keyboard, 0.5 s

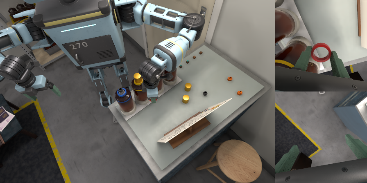R -515 623 388, 0 100 0, 99 0 13, 110. L -26 749 416, 0 100 -1, 4 -1 -100, 44. Base. Camera 910, -12 85 51, 99 14 0

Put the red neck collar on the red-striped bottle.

L> d10 r77 w79 q14 x10
